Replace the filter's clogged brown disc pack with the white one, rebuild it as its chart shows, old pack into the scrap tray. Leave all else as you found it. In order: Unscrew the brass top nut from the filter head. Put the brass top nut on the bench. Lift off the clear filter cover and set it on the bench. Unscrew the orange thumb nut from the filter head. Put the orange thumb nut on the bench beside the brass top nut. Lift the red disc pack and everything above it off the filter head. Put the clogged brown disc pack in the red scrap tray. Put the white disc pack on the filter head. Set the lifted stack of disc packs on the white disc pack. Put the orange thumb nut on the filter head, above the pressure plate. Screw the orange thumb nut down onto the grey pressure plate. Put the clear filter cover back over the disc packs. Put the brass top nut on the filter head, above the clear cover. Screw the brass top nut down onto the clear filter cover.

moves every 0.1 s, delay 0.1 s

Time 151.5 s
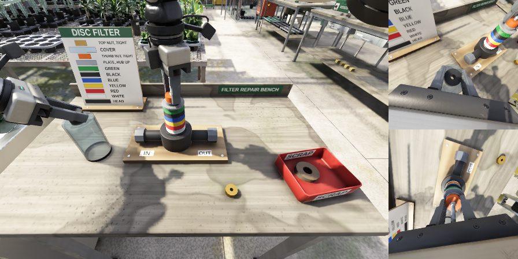C544 R485559340500600500547500412032e545499300 L427567335550571550570500429035e367534243 E500543

R500500500500519500500e497495497
R500500500500518500500
R500500500500512500500
hold
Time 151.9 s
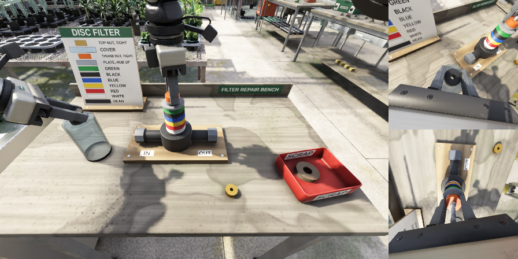C544 R485559340500600500525500403032e544498299 L427567335550571550570500429035e367534243 E500543

hold
R500500500500510500500
R500500500500520500500
R499500500500524500500
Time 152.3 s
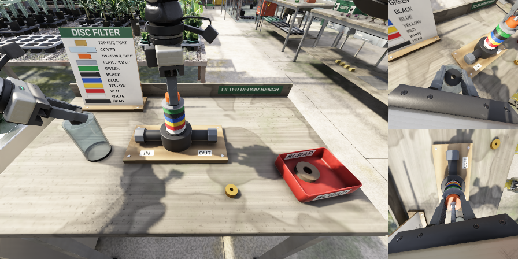C544 R485559339500600500516500401032e544497298 L427567335550571550570500429035e367534243 E500543

R499500501500523500500
R500500501500516500500
hold
hold
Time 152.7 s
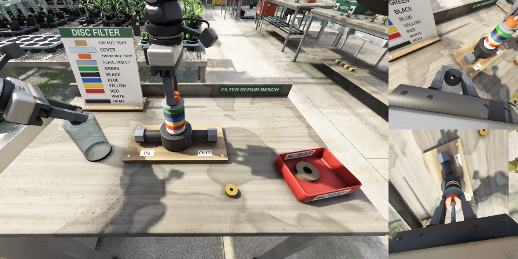C544 R485559340500600500488500401033e543497298 L427567335550571550570500429035e367534243 E500543

R500500501500479500512e500501501
R500500501500457500500
R500500500500449500500
R500500500500449500500e504508504
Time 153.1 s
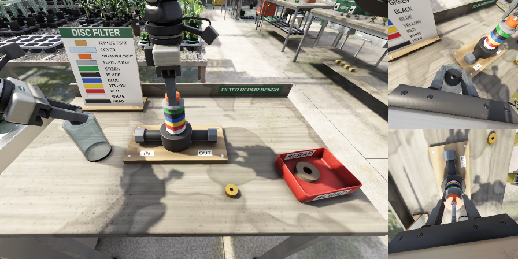C544 R484559340500600500518500402045e544498299 L427567335550571550570500429035e367534243 E500543

R500500500500449500500
R500500500500449500500e503507504
R500500500499448500500
R500500499500453500480
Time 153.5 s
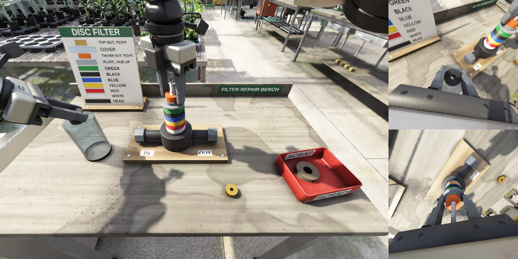C544 R485559340500600500582500443045e545501301 L427567335550571550570500429035e367534243 E500543

R500501500500478500500
R500500500500503500500
R500500500500515500500e498495498
R500500500500518500500
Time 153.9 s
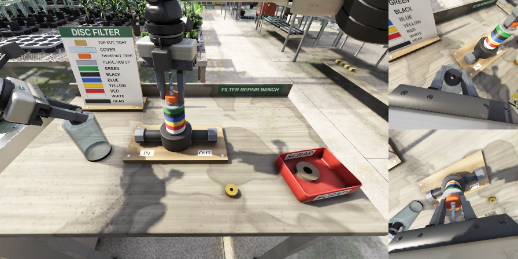C544 R484559340500600500597500477035e546503302 L427567335550571550570500429035e367534243 E500543

R500500500500519500500
R500500500500518500500
R500500500500512500500
hold
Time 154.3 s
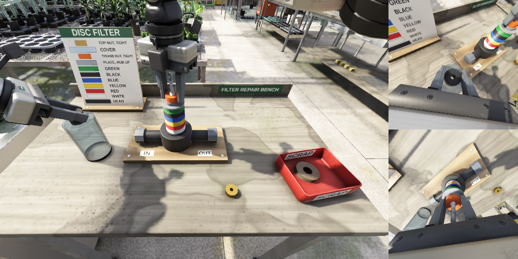C544 R484559340500600500589500454035e546502301 L427567335550571550570500429035e367534243 E500543

hold
R500500500500514500500
R500500500500527500500
R500500500500531500500e497493496
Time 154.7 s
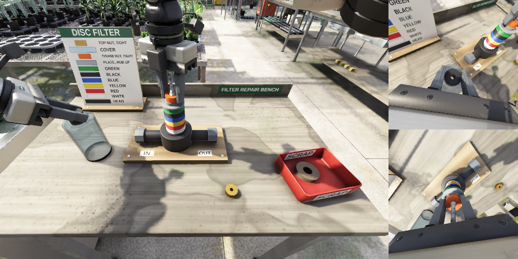C544 R484559340500600500583500444035e546502301 L427567335550571550570500429035e367534243 E500543

R500500500500529500500
R500500500500518500500
R500500500500509500500
hold
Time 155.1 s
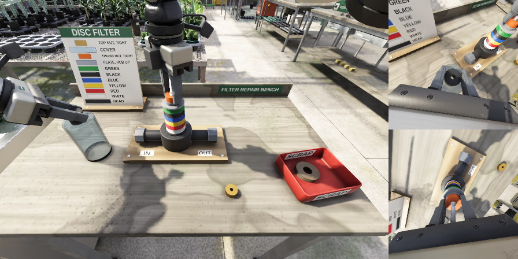C544 R484559340500600500557500418034e545499300 L427567335550571550570500429035e367534243 E500543

hold
R500500501500503500523
hold
hold
